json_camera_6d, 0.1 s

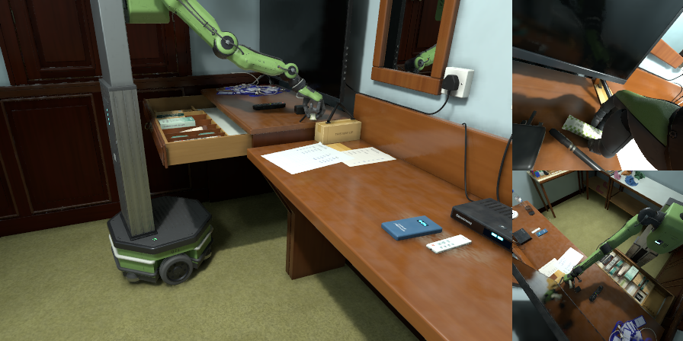R 254 -245 1605, 6 88 48, 97 5 -22, 21, tips 15 27 124, 23 62 125, 7 64 125, -10 40 61. Base. Camera 1226, 0 -92 -39
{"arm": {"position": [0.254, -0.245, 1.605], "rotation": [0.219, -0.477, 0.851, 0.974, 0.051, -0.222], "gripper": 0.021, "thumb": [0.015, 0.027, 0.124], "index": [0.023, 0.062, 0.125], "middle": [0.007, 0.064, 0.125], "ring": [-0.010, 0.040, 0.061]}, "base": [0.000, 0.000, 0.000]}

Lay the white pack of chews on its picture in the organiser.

{"arm": {"position": [0.254, -0.242, 1.605], "rotation": [0.219, -0.476, 0.851, 0.974, 0.054, -0.221], "gripper": 0.006, "thumb": [0.016, 0.033, 0.123], "index": [0.023, 0.060, 0.124], "middle": [0.006, 0.062, 0.124], "ring": [-0.010, 0.041, 0.059]}, "base": [0.000, 0.000, 0.000]}
